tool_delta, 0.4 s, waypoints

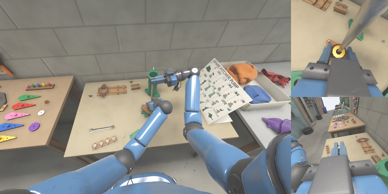R 43 459 491, -98 16 -11, -11 0 99, 7. L 40 670 492, -29 70 65, 92 0 40, 50. Base. Camera 786, 0 78 63, 100 0 0

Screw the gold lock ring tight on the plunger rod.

R500500500500499500493 L500500499518500482494 B500500500
